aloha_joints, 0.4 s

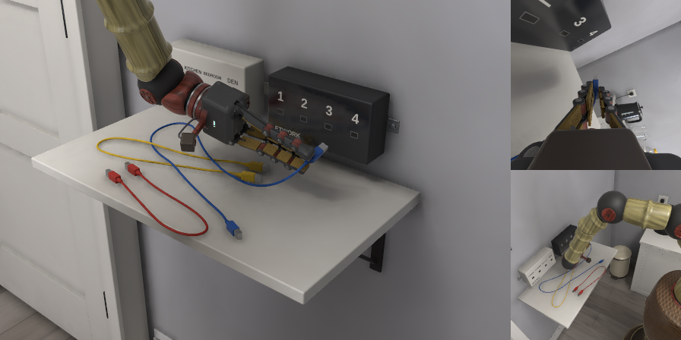R joints -15 44 33 77 -85 75 84, 700 -98 99, 28 -92 -27, -29 -35 89, 11. Torso joints 281. Camera -1 -715 582, 61 63 -48, 72 -70 0
[-0.258, 0.760, 0.568, 1.340, -1.476, 1.308, 1.474, 0.08, 0.281]

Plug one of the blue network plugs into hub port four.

[-0.254, 0.937, 0.518, 1.233, -1.605, 1.507, 1.166, 0.00, 0.281]
